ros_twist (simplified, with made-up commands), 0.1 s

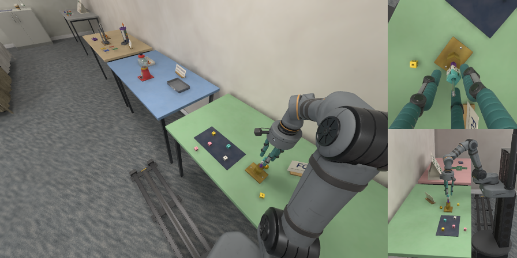R 483 204 150, 0 -1 -100, 35 94 -1, 39. Base. Camera 0 221 731, 51 45 -74, 66 -75 0

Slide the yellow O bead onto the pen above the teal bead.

twist: {linear: {x: 0.000, y: 0.001, z: 0.125}, angular: {x: 0.00, y: 0.00, z: 0.00}}
gripper: {position: 0.039}
cmd_vel: {linear: {x: 0.000, y: 0.000}, angular: {z: 0.00}}
